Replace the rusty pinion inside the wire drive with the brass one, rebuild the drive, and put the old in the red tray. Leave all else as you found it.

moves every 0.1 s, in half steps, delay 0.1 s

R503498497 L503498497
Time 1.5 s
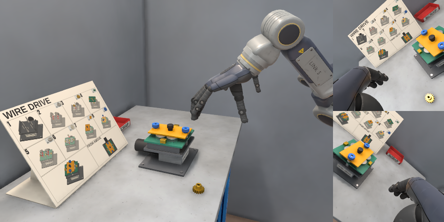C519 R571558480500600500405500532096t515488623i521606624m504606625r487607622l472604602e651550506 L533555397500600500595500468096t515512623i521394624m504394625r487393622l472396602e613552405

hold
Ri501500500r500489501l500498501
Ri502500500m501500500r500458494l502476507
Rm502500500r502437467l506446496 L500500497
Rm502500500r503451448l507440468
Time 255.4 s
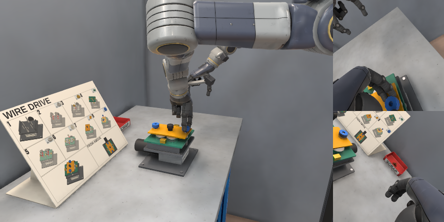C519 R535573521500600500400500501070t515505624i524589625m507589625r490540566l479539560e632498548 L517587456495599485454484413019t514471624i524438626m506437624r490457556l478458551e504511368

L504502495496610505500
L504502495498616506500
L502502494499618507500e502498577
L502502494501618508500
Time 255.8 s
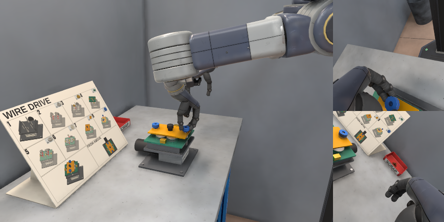C519 R535573521500600500400500501070t515505624i524589625m507589625r490540566l479539560e632498547 L517587456483598492408481467019t514472624i524438626m506437624r490457556l478458551e504516382

L501502493502616507500e506484569
L499502494502584504500
L500502497500536503500
Lm500507498
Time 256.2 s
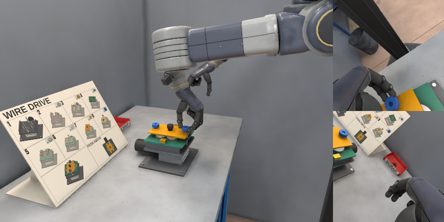C519 R536573521500600500400500501070t515505624i524589625m507589625r490540566l479539560e632498547 L517587456480598508408478534019t514472625i524438625m505438624r490457556l478458551e505514391

hold
Lt502478493i498511496m500506498
Lt501490497i499505498m500503499
L500502500500502503500t500501500i500499500m500499500
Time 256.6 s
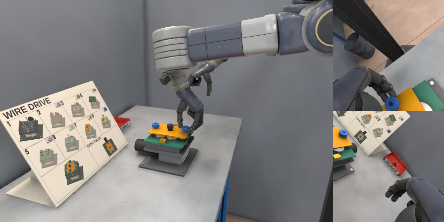C519 R536573521500600500400500501070t515505624i524589625m507589625r490540566l479539560e632498547 L517587456480598507409478535020t514473625i524438625m505437624r490457556l478458551e505514391

Lt500502500i500498500m500498500
L498500499502498501500t500502500i500497500m500497500
L500500500502464501500t500503500i500497500m500496500
L502498501502416501500e494510457
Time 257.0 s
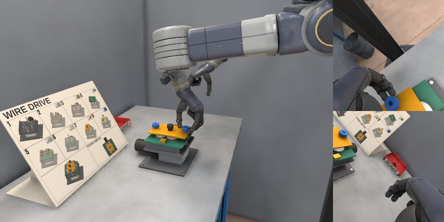C519 R536573521500600500400500501070t515505624i524589625m507589625r490540566l479539560e632498547 L517587456478597505406478525026t514475625i525434625m505434624r490457556l478458551e505514390

L502496501502390501500i499499500m500499500
L502498501502384501500m500502500e495502437
L500498503500386500500m500502500
L499496502500388500500i500499500e499490445
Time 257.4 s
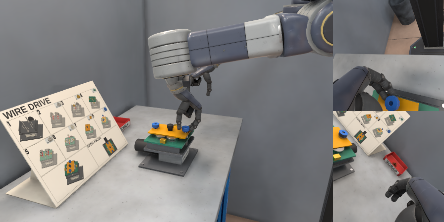C519 R535573521500600500400500501070t515505624i524589625m507589625r490540566l479539560e632498547 L517587456481597486420476445028t514477625i524433625m505434624r490457556l478458551e504515377

L499498502503394500500e498478455
L498498499503404500500t500499500i500499500m500499501r500502503l500502503
L498498499500408500500m501498501r500503504l500501503
L498498499500412500500t501498500r500502506l501502506e500490487
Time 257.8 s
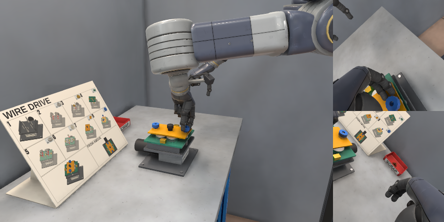C519 R535573521500600500400500501070t515505624i524589625m507589625r490540566l479539560e632498547 L517586456497597477487477404028t514476625i524432625m506433625r490460559l478459554e503510369

L498498499502414501500l500500504
L498500496500412500500m500499500
L498500496500408500500r500500502l500500502
L498498496502406501500r500500502e501518524
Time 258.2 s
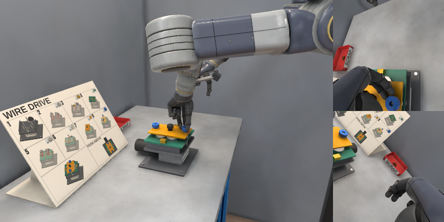C519 R535573521500600500400500501070t515505624i524589625m507589625r490540566l479539560e632498547 L517586456512597480551477417028t515475625i524432625m506432625r490460564l478460558e503511369

L498498496502398501500r500500502e501520537
L498500496500388500500r500500502
L499500494500384500500l501501501e504530555
L498500493500382500500m500498501
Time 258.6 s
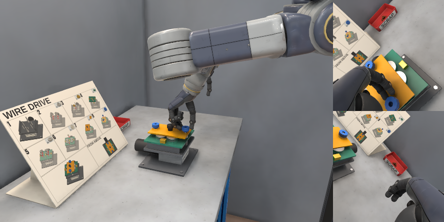C519 R536573521500600500400500501070t515505624i524589625m507589625r490540566l479539560e632498547 L517586456521597494593478472028t515475625i524432625m506432625r490460566l478460559e504516378

L501500493500382500500e513538560
L503502490498382499500
L505502491498384499500e521540553
L506502492498388499500e522536546
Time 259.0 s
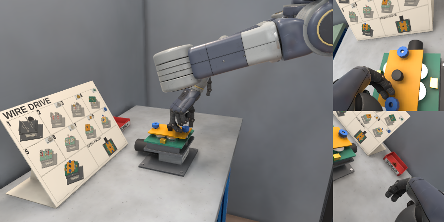C519 R535573521500600500400500501070t515505624i524589625m507589625r490540566l479539560e632498547 L516586456518597513580477555028t515475625i524432625m506431625r490460566l479461559e508526390

L507500495497424500500
L504500495497470500500
L500500497500494500500
hold
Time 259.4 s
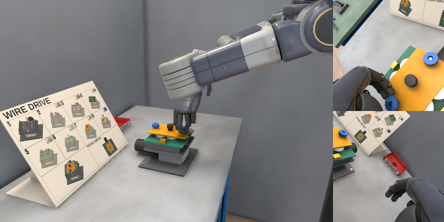C519 R535573521500600500400500501070t515505624i524589625m507589625r490540566l479539560e632498547 L517587456513598518557478579028t515475625i524432625m506431625r490460566l479461559e510529394

Lt500496500i500503500m500503500
Lt500494500i500505500m500505500
Lt500499500i500505500m500505500
Li500505500m500505500
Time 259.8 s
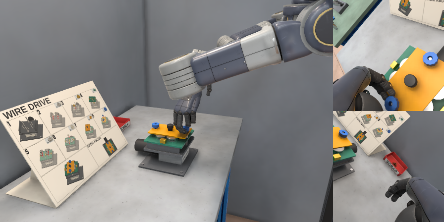C519 R536573521500600500400500501070t515505624i524589625m507589625r490540566l479539560e632498547 L517586456513598518557478579023t515474625i524436626m506435626r490460566l479461559e510529394

Lt500494498i500502499m500502499
Lt501484496i499505498m500505497r500500498l500500498
L504500498500504500500t502475493i498508497m500508496r500500497
L501498498500540500500t502474492i498510497m499510496r500500497l501500497
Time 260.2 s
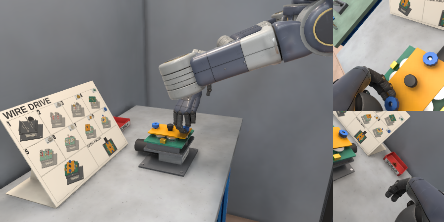C519 R535573521500600500400500501070t515505624i524589625m507589625r490540566l479539560e632498547 L517587456514598517561478576020t516471625i524437625m507436625r490460564l479461558e510529394

L497498500501586498500r500500497e481468469
L497500500501610498500t501479493r500500497l501499498
L499498502500616500500t500484495i499508498m500508497r500500497l500500498e479458450
L499498502500616500500t501481494m500508497r500500497l500500498
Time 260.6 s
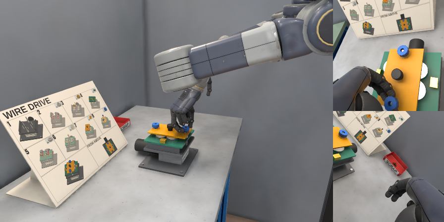C519 R536573521500600500400500501070t515505624i524589625m507589625r490540566l479539560e632497547 L517587456522597503596477517020t516471625i524437625m505436625r490460561l479460555e506521386

L500500503500616500500t501479493i499510497m500509496l500500498e486460442
L502500501500616500500t501476492i498511497m500510496r500499497l500499498
L502498501501616498500l500499498e494466444
L503498500501608498500e495462455
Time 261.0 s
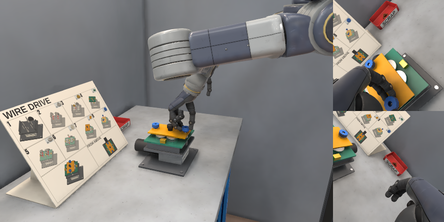C519 R536573521500600500400500501070t515505624i524589625m507589625r490540566l479539560e632498548 L517587456515597482567477429020t516471625i523437626m506436625r491459557l479460552e503513374

L503500500503598500500r499499499l500499499e497460475
L503500500501594498500
L503498500501590498500
L503498500501586498500t500476492i499510496r500498499l500499499e500498497
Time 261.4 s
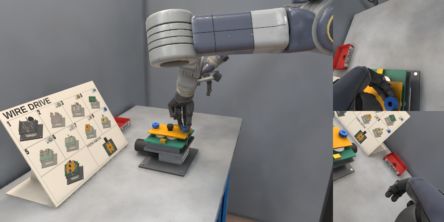C519 R536573521500600500400500501070t515505624i524589625m507589625r490540566l479539560e632498548 L517587456501597477505477403019t516471625i523437626m506436625r490459557l478459551e503507369

L503500500500586500500
L504498498500588500500
L504498498501590498500
L504500498500598497500e501524537
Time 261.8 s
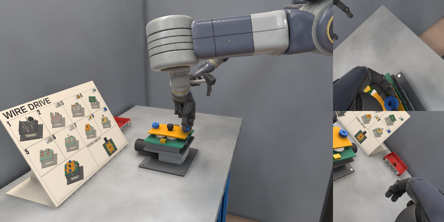C519 R535573521500600500400500501070t515505624i524589625m507589625r490540566l479539560e632498547 L517587456486597482442477422019t515471625i524437625m506436625r490457556l478458550e503512371

L503498497498608499500
L503498497498614499500
L504498495498616499500e504504568
L504498495500616500500
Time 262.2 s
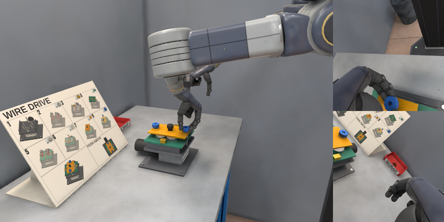C519 R535573521500600500400500501070t515505624i524589625m507589625r490540566l479539560e632498547 L517587456477597496404477483019t515471625i524437625m506436625r490457556l478458550e504514382

L504498495500610500500e507490568
L503498497498572499500
L503498500498528499500
hold
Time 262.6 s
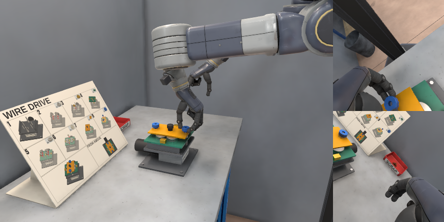C519 R535573521500600500400500501070t515505624i524589625m507589625r490540566l479539560e632498547 L517587456479597508409477535019t515471625i524437625m506436625r490457556l478458550e505513391

hold
Lt500481494i498508498m500508497
Lt500493498i499503499m500503499
Lt500501500i500499500m500499500
L504498501500490500500t500502500i500498500m500498500
L504498501500450500500t500503500i500497500m500497500
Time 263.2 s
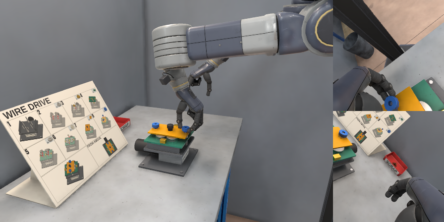C519 R535573521500600500400500501070t515505624i524589625m507589625r490540566l479539560e632498547 L517587456479597508408477533024t516473625i524435625m506434625r490457556l478458550e505513391

L503498503500406500500e494506454
L502496501500386500500
L500496500500384500500t500501500r500501501l500500501e495500439
L499498502502386501500r500502504l500502504
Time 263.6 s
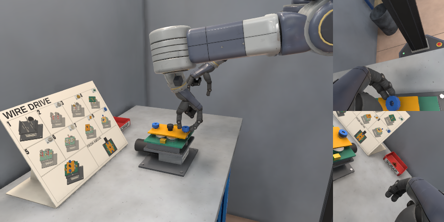C519 R535573521500600500400500501070t515505624i524589625m507589625r490540566l479539560e632498548 L517586456479597490412477458028t516476625i524433625m506432625r490457556l478458551e504514379

L497498500502390501500e498484452
L497498500500398500500t500499500i500499500l501502505
L498498499501408498500r500500502l501501504e499472473
L498498499503412500500r500500502l501501504
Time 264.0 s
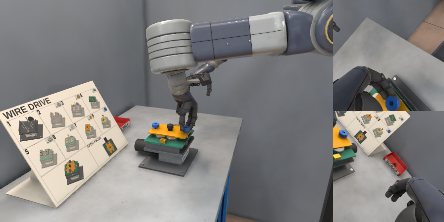C519 R535573521500600500400500501070t515505624i524589625m507589625r490540566l479539560e632497547 L517586456492597478467477409028t516475625i524432625m506432625r490459560l478461556e503509370

L498498499502412501500r500500502l500500502e499482492
L498498499500414500500r500500502l500500502
L498500496500412500500r500500502
L498500496500408500500r500500502
